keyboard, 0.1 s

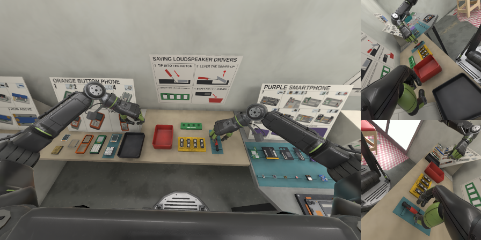R 197 547 302, 1 100 1, -100 1 -1, 25, tips 15 27 125, 24 66 126, 6 67 125, -10 40 66, -21 39 60. L -220 486 355, 1 100 1, -100 1 1, 2, tips 18 -35 106, 18 -59 108, 6 -43 74, -10 -40 66, -22 -39 60. Base. Camera 603, 0 79 62, 100 0 0

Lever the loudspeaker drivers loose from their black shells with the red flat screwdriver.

R> f2 s1 x1
